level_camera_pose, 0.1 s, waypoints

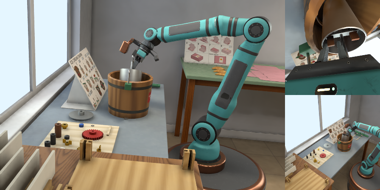R -29 430 1723, -48 84 -25, -2 -30 -95, 28. Base. Camera 645, 2 31 95, 100 -8 0
R493608681452584475498470405028 B500500500

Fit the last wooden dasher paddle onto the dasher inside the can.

R492606681453585475498471404031
